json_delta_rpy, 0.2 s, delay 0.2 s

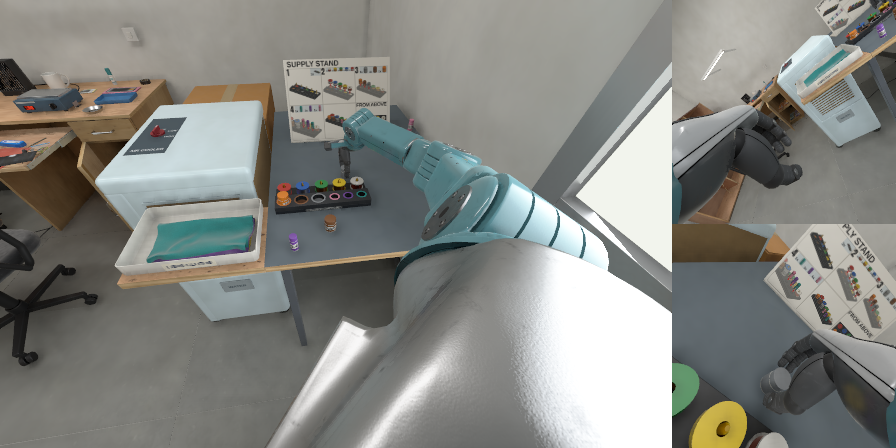R 463 -717 36, 0 0 -100, 63 -78 0, 45, tips 16 17 124, 21 77 126, 4 77 125. L 418 218 147, 20 -14 -97, -80 55 -25, 32, tips 15 -23 124, 21 -70 125, 4 -70 125. Base. Head -59 46. Camera 110 -69 523, 36 -60 -72, -86 -51 0

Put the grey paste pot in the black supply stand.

{"right": {"grip": 0.45, "thumb": {"thumb_x": 0.0, "thumb_y": 3.0, "thumb_z": 0.0}, "index": {"index_x": 0.0, "index_y": -3.5, "index_z": -0.5}, "middle": {"middle_x": 0.0, "middle_y": -2.5, "middle_z": 0.0}}}
